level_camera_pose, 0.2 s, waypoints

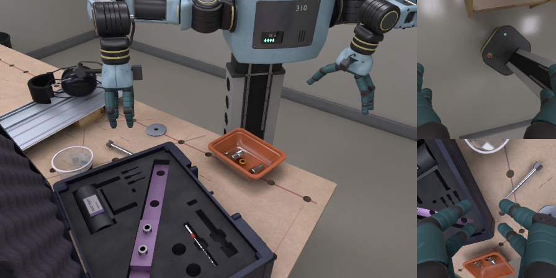R -194 444 664, 0 99 -14, -14 14 98, 32, tips 19 -24 131, 19 24 131, -19 24 131, -19 -24 131. L 360 455 802, -16 99 3, -72 -14 68, 112, tips 19 82 121, 19 -82 121, -19 -82 121, -19 82 121. Camera 606, 1 60 80, 100 -2 0
R452611416500599486486514598032t500500500i500500500m500500500r500500500 L590614451484599503428486568112t500500500i500500500m500500500r500500500

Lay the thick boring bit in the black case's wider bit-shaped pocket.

R447614424500600490506510599033i500501500m500501500 L590614451484599503428486569112t500501500i500501501m500500499
